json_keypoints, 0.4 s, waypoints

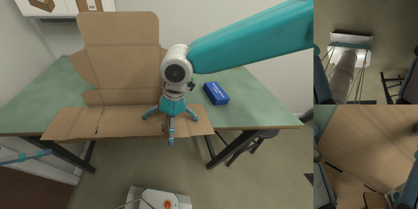R 391 -3 800, 1 0 -100, -100 -9 -1, 126, tips 0 -88 113, 90 0 112, 0 88 113, -91 0 111. L 144 374 818, 0 1 -100, 63 78 0, 126, tips 0 101 103, 100 0 105, 0 -100 105, -100 0 105. Base. Head 8 48. Camera 153 11 1142, 66 9 -74, 14 -99 0
{"right": {"points": [390.1, -2.3, 920.0, 463.9, 4.3, 800.6, 318.4, -9.5, 799.4], "thumb": [0.0, -88.2, 113.0], "index": [90.3, 0.0, 111.7], "middle": [0.0, 88.2, 113.1], "ring": [-90.6, 0.0, 111.3]}, "left": {"points": [143.9, 372.7, 938.1, 189.7, 430.3, 818.5, 97.5, 317.0, 817.8], "thumb": [0.0, 101.3, 103.3], "index": [100.1, 0.0, 104.8], "middle": [0.0, -100.1, 104.8], "ring": [-100.1, 0.0, 104.8]}, "base": [0.0, 0.0, 0.000], "head": [0.140, 0.837]}

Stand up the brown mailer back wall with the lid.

{"right": {"points": [385.3, -2.4, 908.8, 457.3, 3.0, 788.4, 312.3, -12.4, 789.3], "thumb": [0.0, -88.5, 112.8], "index": [83.6, 0.0, 116.1], "middle": [0.0, 88.5, 112.9], "ring": [-81.6, 0.0, 117.3]}, "left": {"points": [122.8, 362.7, 934.0, 167.3, 420.9, 814.1, 77.6, 305.6, 813.9], "thumb": [0.0, 100.1, 104.4], "index": [101.6, 0.0, 104.0], "middle": [0.0, -101.6, 104.0], "ring": [-101.6, 0.0, 104.0]}, "base": [0.1, 0.0, 0.000], "head": [0.141, 0.836]}
